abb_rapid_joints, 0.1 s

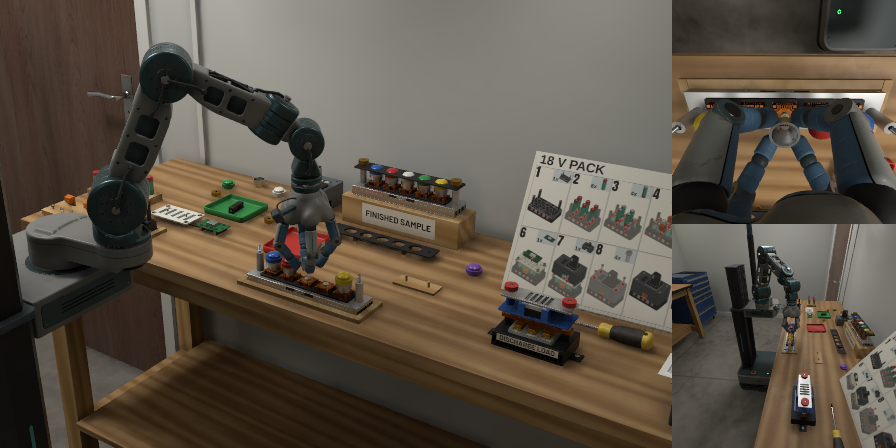R joints 84 -35 17 109 0 54 -93, 318 -437 80, 0 0 -100, 71 71 0, 28, tips 0 -23 157, 24 0 156, 0 24 157, -23 0 157. Torso joints 588. Base. Camera -1007 -1400 875, 76 51 -40, 56 -83 0
MoveAbsJ [83.8,-35.3,16.5,109.5,0.0,53.9,-93.5], vmax, fine, tool0;
g_MoveTo 27.9;
Set_thumb [0.0,-22.6,156.8];
Set_index [23.9,0.0,156.5];
Set_middle [0.0,24.3,156.8];
Set_ring [-23.2,0.0,156.5];
Set_torso [587.6];
Set_base [0.0,0.0,0.0];

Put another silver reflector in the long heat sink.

MoveAbsJ [83.8,-35.2,17.2,109.9,0.0,52.8,-93.5], vmax, fine, tool0;
g_MoveTo 13.2;
Set_thumb [0.0,-14.6,153.7];
Set_index [11.8,-1.0,151.5];
Set_middle [2.0,11.3,150.8];
Set_ring [-12.3,-1.0,151.5];
